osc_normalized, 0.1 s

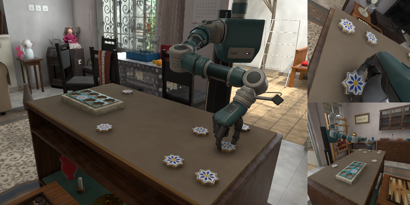R 647 -216 853, 0 0 -100, 41 -91 0, 29, tips 15 15 124, 16 75 125, 7 44 69, -9 40 61, -20 39 55. Base. Camera 1310 -495 1229, -94 5 -33, 5 100 3

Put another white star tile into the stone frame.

[-0.026, -0.028, 0.073, 0.000, 0.000, 0.000, 0.70, 0.000, 0.000, 0.000, 0.000, 0.000, 0.000, 0.000, 0.000, -0.012, -0.003, 0.000, -0.008, 0.000, 0.000, 0.000, 0.000, 0.000, 0.000]
